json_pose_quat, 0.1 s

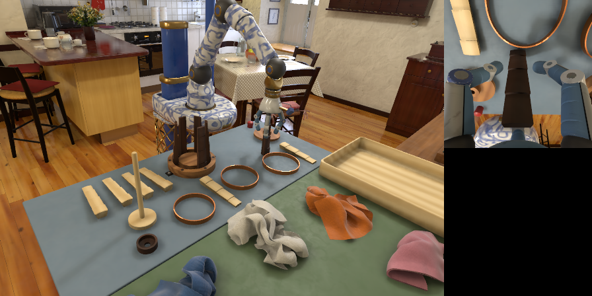R 519 -9 107, 1 0 -100, -48 -88 0, 60, tips 0 -34 147, 29 17 147, -40 24 147. Base. Camera 1162 -840 598, -65 59 -49, 66 75 4
{"arm": {"position": [0.519, -0.009, 0.107], "rotation": [0.001, -0.969, 0.247, -0.003], "gripper": 0.060, "thumb": [0.000, -0.034, 0.147], "index": [0.029, 0.017, 0.147], "middle": [-0.040, 0.024, 0.147]}, "base": [0.000, 0.000, 0.000]}

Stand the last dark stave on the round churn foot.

{"arm": {"rotation": [0.001, -0.969, 0.248, -0.003], "gripper": 0.041, "thumb": [0.000, -0.020, 0.147], "index": [0.019, 0.011, 0.147], "middle": [-0.031, 0.018, 0.148]}}
